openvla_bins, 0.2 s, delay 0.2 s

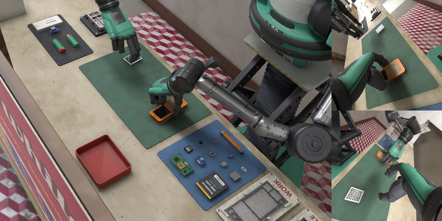R -119 -180 1195, -4 66 75, 58 63 -52, 61, tips 15 9 125, 23 84 125, 7 85 125, -10 40 66, -22 39 60. L 10 -9 1168, 3 72 69, 64 52 -56, 43, tips 15 -19 124, 23 -77 125, 6 -77 125, -10 -40 63, -21 -39 57. Base. Camera 886, 5 -66 -75

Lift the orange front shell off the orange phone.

128 128 128 128 128 128 163 128 128 128 128 128 128 128 128 128 128 128 128 128 128 128 128 128 128 128 128 128 72 128 128 128 128 128 128 128 128 128 128 128 127 128 128 127 128 128 128
